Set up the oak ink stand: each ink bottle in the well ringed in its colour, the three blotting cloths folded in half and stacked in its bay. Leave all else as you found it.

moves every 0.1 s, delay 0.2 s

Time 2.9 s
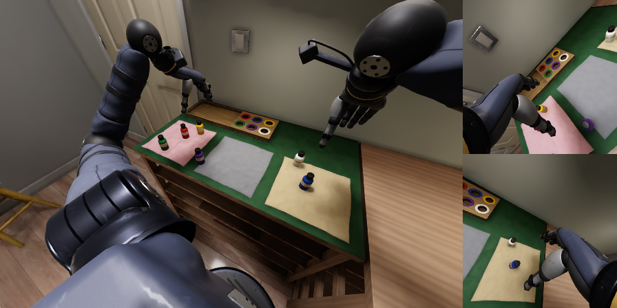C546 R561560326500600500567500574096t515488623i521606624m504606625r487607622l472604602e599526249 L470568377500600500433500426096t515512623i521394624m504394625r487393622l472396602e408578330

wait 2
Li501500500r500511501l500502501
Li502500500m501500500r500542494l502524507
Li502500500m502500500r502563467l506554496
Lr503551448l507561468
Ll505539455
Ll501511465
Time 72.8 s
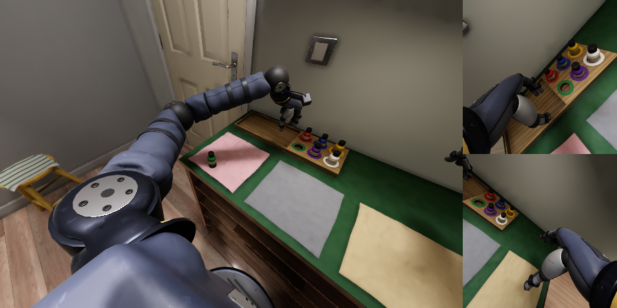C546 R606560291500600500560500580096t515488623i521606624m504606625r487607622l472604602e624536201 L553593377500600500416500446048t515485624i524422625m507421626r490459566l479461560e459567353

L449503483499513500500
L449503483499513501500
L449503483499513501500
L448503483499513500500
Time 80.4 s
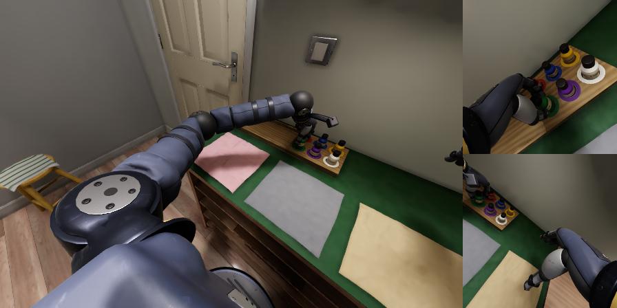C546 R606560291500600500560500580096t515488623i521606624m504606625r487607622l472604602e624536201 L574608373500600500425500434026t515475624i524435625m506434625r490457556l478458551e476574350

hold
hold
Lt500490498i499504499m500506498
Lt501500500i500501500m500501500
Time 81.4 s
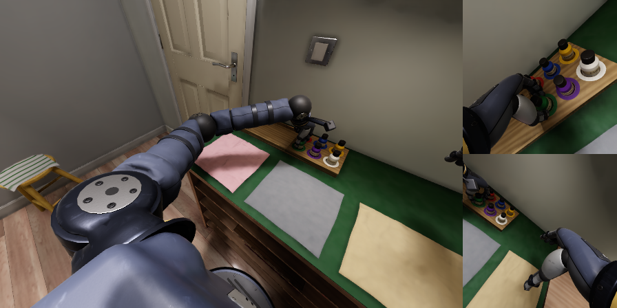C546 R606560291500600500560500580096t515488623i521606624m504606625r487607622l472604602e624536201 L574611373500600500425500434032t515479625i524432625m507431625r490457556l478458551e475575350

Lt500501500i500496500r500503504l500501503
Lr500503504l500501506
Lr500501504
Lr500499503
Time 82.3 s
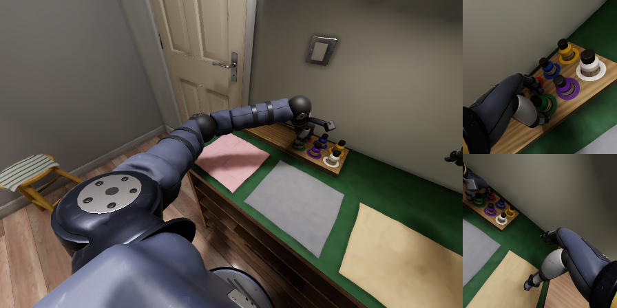C546 R606560291500600500560500580096t515488623i521606624m504606625r487607622l472604602e624536201 L574611373500600500425500434048t515485625i524422625m507421626r490460565l478461559e476575350

L498474497
L494465493
L488465486
L481473478
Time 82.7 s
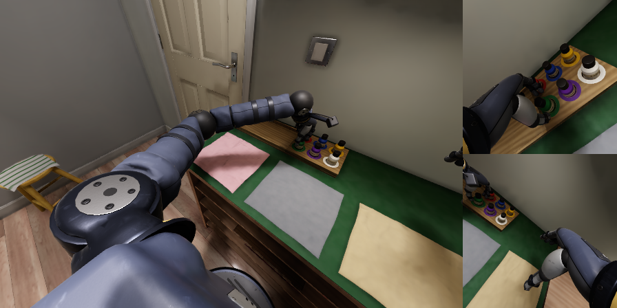C546 R606560291500600500560500580096t515488623i521606624m504606625r487607622l472604602e624537201 L574605373500600500425500434048t515485625i524422625m507421626r490460566l478461559e475572350

L480483477
L484490482
L491495489
L496498495
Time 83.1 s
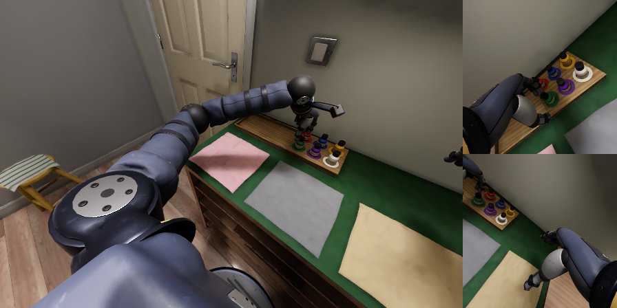C546 R606560291500600500560500580096t515488623i521606624m504606625r487607622l472604602e624537201 L567593365500600501425501434048t515485625i524422625m507421626r490460566l478461559e470568352

hold
hold
hold
Lt500501500i500498501
Lt500507501i499492502m500496501r500501505l501500501
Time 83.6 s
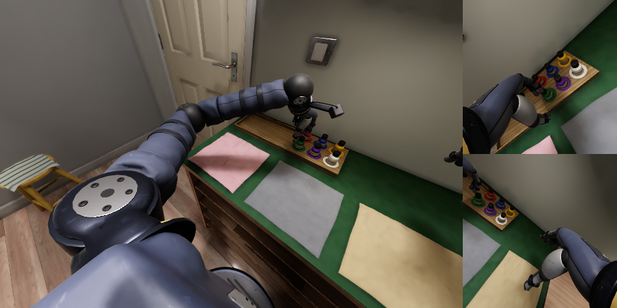C546 R606560291500600500560500580096t515488623i521606624m504606625r487607622l472604602e624537201 L564592362500600500425500434048t515485625i524422625m507421626r490460566l478461559e468568352

Lt500516501i498486501m499487501r499499525l501502515
Lt500523499i497478499m498478500r497474550l499490538
Lt500520497i498481497m498477499r496441549l493458547
Li499488497r498441529l492438528
Lm499493499r500464507l495449506
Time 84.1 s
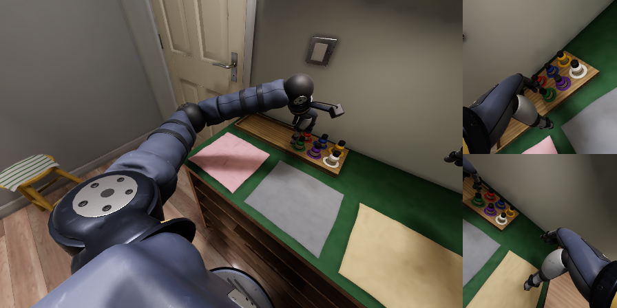C546 R606560291500600500560500580096t515488623i521606624m504606625r487607622l472604602e624537201 L564592362500600500425500434086t515504625i522401626m505404626r488450607l479460588e468568352

L500500500r501484498l499473493
Lr500491498l500490495
Ll500495497
Ll500499500
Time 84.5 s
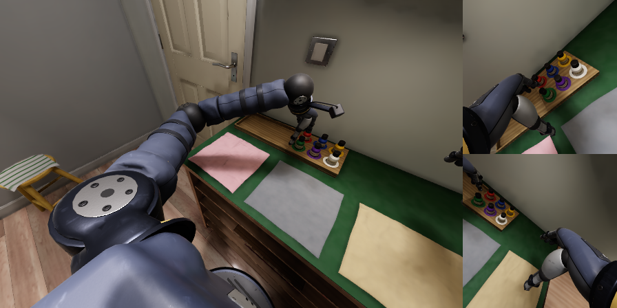C546 R606560291500600500560500580096t515488623i521606624m504606625r487607622l472604602e624537201 L564592362500600500425500434096t515512623i521398626m504394625r487398623l472400604e468568352

Lr500499500
Ll500499500
R500501499t500505501i500496501m500495500r500495500l500497502 L501500498t500489502i500502500m500505500r500505500l500502501
R503506495t500512501i500488501m500488500r500488500l500491505 L504502490500499500500t500482502i500509500m500512500r500512500l500508504
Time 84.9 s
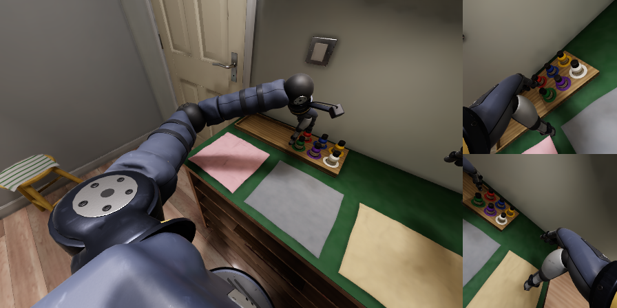C546 R606560291500600500560500580096t515488623i521606624m504606625r487607622l472604602e624537201 L564592362500600500425500434096t515512623i521398626m504394625r487393622l472397603e468568352

R507513489500499500500t500511501i500487501m500488500r500488500 L507504480500498500500m500512500r500512500l500510505
R511520483500498500500t500513500i500488500m500488500r500488500l501491504 L512507468500497500500t500489500i500506499m500512500r500512500l500511504e515501498
R513524478500498500500t500505500i500498500m500498500r500494500l501494502 L515509460500496501500t500496500i500507499m500511500r500511500l500505502
R514527476500498500500t500513500i500495500m500496500r500494500l501494502 L516509455500495501500t500497500i500503500m500505500r500505500l500504501
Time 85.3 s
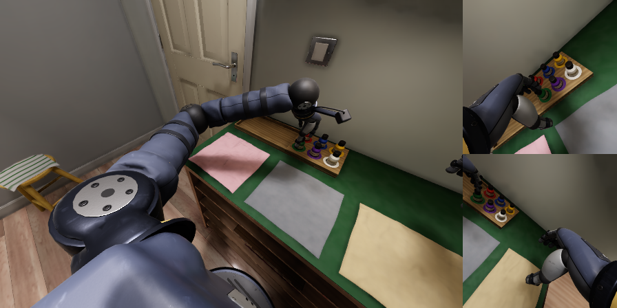C546 R608564288500600500559500581080t515499624i521593626m504595625r488595622l472596607e625539198 L566593356500600500427500432074t515495625i521408626m504405625r487405622l472406608e471569352

R514528476500498500500t500504500m500496500l500499501 L517510454500495500500i500503500m500504500r500504500
R514529476500498500500t500503500m500495500r500496500l500497501 L517510454500496500500t500498500m500501500
R514529476500498500500t500501500i500500499m500499500 L516510454500496500500t501488499i500505500m500503500
R515529476500498500500t501517499i500492500m500496500 L516510454500495500500t500499500i500500499m500501500e536504485
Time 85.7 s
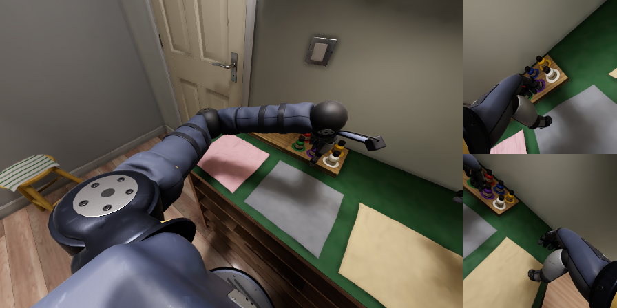C546 R614577277500600500557500582064t515509624i521587626m504589625r488588622l473591609e625546184 L573598336500600500432500427064t515492625i521412626m504413625r487413622l472412609e482571349

R515528476500498500500t500501500i500499500m500499500 L517511454500495500500t501489499i500507500m500504500e537504482
R514528476500498501500t500496500m500498500l499504499 L517510454500495500500t500506500i500500499m500499500e537502480
R514529476500498500500 L517510454499496500500t500506500i500500501m500499500e536490481
R514529475500498500500i500501500 L517510454500496500500i500497500e536477481
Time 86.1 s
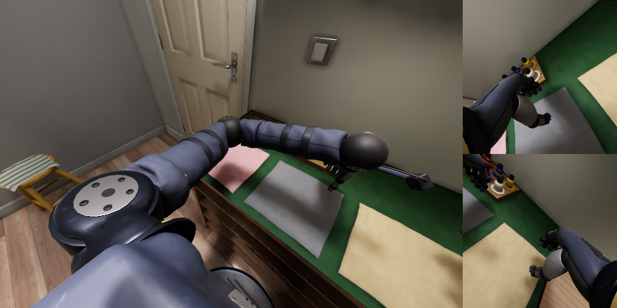C546 R620589267500600500554500584054t515516624i521583625m504586625r488586622l474585610e622552169 L581602316500600500437500422052t515484624i521417625m504416625r487414622l472412609e498573343

R514528476500498500500t500498500l499503499 L516509455500495500500i500499500e536472478
R514526477500498500500 L515508457500495500500e534474475
R512524480500498500500 L514508462500496500500e530479474
R509518485 L511506471499497500500e522487478
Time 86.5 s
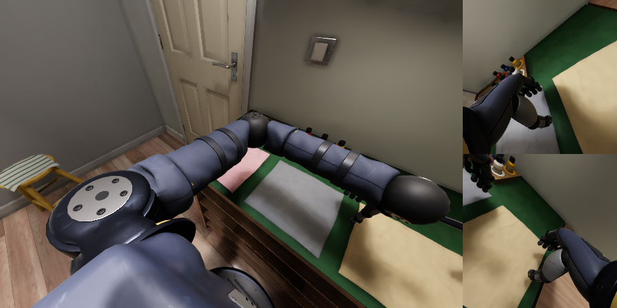C546 R627602256500600500551500586062t515509625i521585625m504586625r488586622l472589609e616556156 L588606296500600500443500418062t515491624i521415625m504414625r487414622l472412609e514565333

R506512490500499500500 L507504481e513493486
L503502492e506498493
R500501499 L500500498500500500500
hold
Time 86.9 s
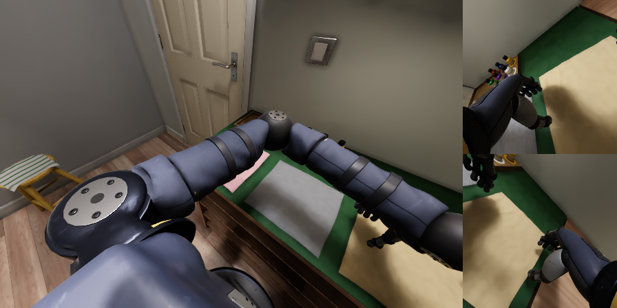C546 R630609250500600500549500587062t515509625i521585625m504586625r488586622l472588610e612556149 L592609284500600500446500416062t515492624i521415625m504414625r487414622l472412609e524558324

hold
hold
R500508500 L500508501
R501516500 L500516501
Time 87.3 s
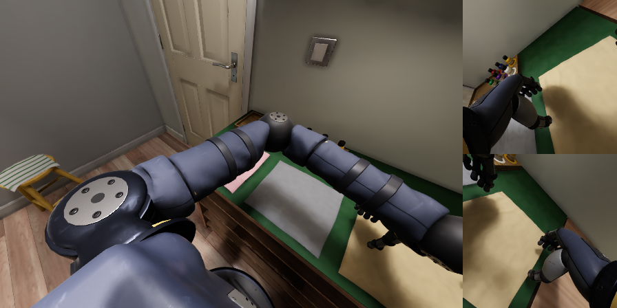C546 R630609250500600500549500587062t515509625i521585625m504586625r488586622l472588610e612556149 L592609284500600500446500416062t515492624i521415625m504414625r487414622l472412609e525559323

R501520500 L500520500
R501520500 L500520500
R500516500 L500517500
R499511500 L500512500
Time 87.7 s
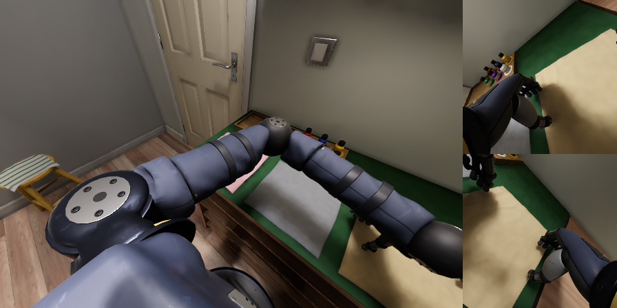C546 R631616250500600500549501587062t515509625i521585625m504586625r488586622l472588610e612557149 L592616284500600500446500416062t515492624i521415625m504414625r487414622l472412609e524562323

R499506501
hold
R500500500 L499501500
hold
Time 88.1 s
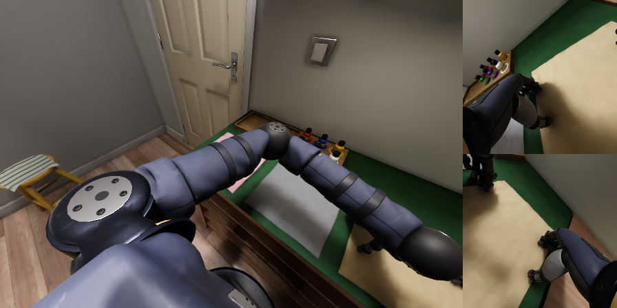C546 R631621250500600500549500587062t515509625i521585625m504586625r488586622l472588610e613558150 L592620284500600500446500416062t515492624i521415625m504414625r487414622l472412609e524566323

Lm500501500
L500500500
hold
R500501500 L500501500
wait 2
R499501499t500504500i500496500m500496500r500496500l500499500 L499501499500499500500t500496500i500505500m500505500r500504500l500504500
R499501497500499500500i500495500m500495500r500495500l500498500 L498501498t500495500r500505500l500505500
R498501496t500504500i500495500r500495500l500499499 L498501497i500505500r500505500
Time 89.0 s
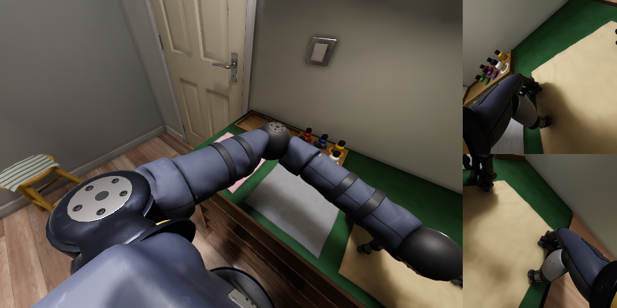C546 R631621250500600500549500587062t515509625i521585625m504585625r488586622l472588610e613558150 L592621284500600500446500416062t515492624i521415625m504414625r487414622l472412609e524566323

R498501497t500504500i500495500m500495500r500495500 L498501496t500496500i500505500m500505500r500505500l500504500
R498501497t500504500i500495500m500495500r500495500l499503498 L498501496499499500500t500496500i500505500m500505500r500505500l500505500
R498501497500499500500t500504500i500495500m500495500r500495500l499503498 L498501496t500496500i500505500m500505500r500505500
R498501497t500504500i500495500m500495500r500495500l499508498 L498501496t500496500i500505500m500505500r500505500l500504500
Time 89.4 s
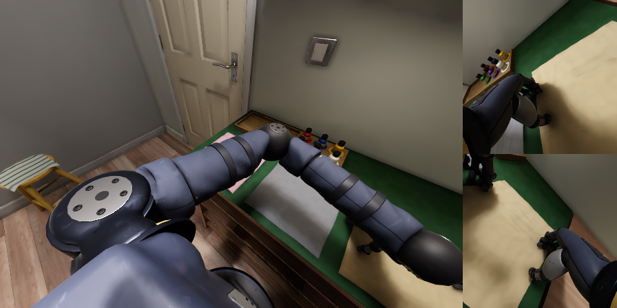C546 R630621249500600500549500587052t515514625i521579625m504581625r488579622l473583611e612558149 L592621283500600500447500415052t515486624i521421625m504417625r487421622l472419609e525566322

R498501497t500504500i500495500m500495500r500495500 L498501496500500501500t500496500i500505500m500505500r500505500l500505500
R498501497t500504500i500495500m500495500r500495500 L498501496500499501500t500496500i500505500m500505500r500505500
R499501497500499501500t500504500i500495500m500495500r500495500 L498501496t500496500i500505500m500505500r500505500l500505500
R499501496t500504500i500495500m500494500r500495500 L497501497t500496500i500505500m500505500r500505500l500505500
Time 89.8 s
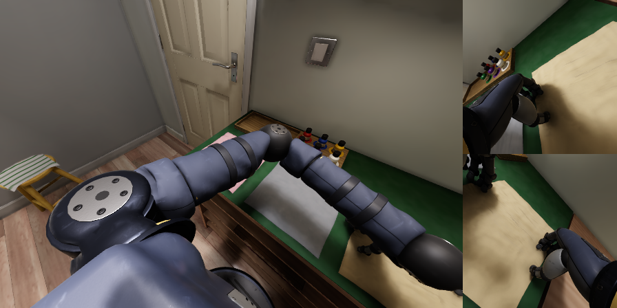C546 R629621248500600500548500588041t515519624i521572625m504577626r488573622l473589609e611558147 L591620282500600500448500415044t515481624i521425625m504420625r487427622l472425609e525566322

R498501496t500504500i500495500r500495500 L497501497t500496500i500506500m500505500r500505500l500505500e501499499
R498501496t500504500i500495500m500494500r500495500 L498501496499499500500t500496500i500506500m500505500r500505500l501505500e502498498
R498501496t500504500i500495500m500494499r500495500 L498501496t500495500i500507500m500506500r500505500l501505500
R498501496499499500500t500503500i500495500m500496499r500495500 L497501496t500495500i500508500m500506500r500505500l500505500
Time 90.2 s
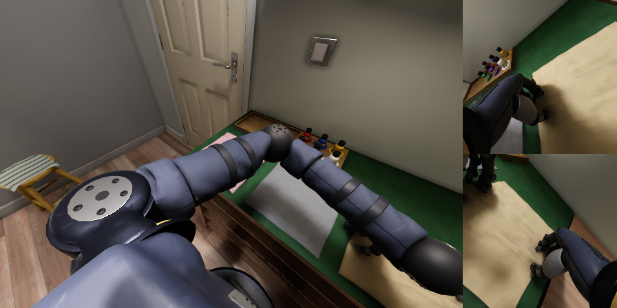C546 R629621246500600500547500588032t515524624i521566625m504574626r488567622l472591609e610557146 L590620281500600500449500414035t515477625i521429626m504424626r487433622l472431609e526566321

R498501497t500504500i500494500m500499499r500495500 L497501496t500495500i500509499m500506500r500505500l500505500
R499501497t499503500i500494500r500495500 L498502496t500495500i500503499m500506500r500505500l500505500
R498501497t499503500i500493499r500495500 L498502496500499501500t500495500m500506500r500505500l500505500
R498501496500499500500t499503500i500497499r500495500 L497501496t500495500m500506500r500505500l500505500
